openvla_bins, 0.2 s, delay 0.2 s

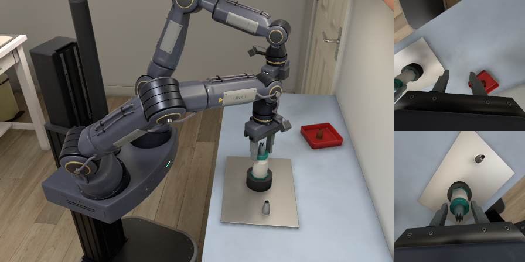R 198 66 1153, 4 83 56, -81 35 -47, 52. L 263 -123 1305, 3 83 55, 64 -44 63, 46. Base. Camera 843, -3 -83 -56

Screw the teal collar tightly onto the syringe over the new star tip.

128 128 128 128 122 124 80 128 128 128 128 128 128 107 128 128 128
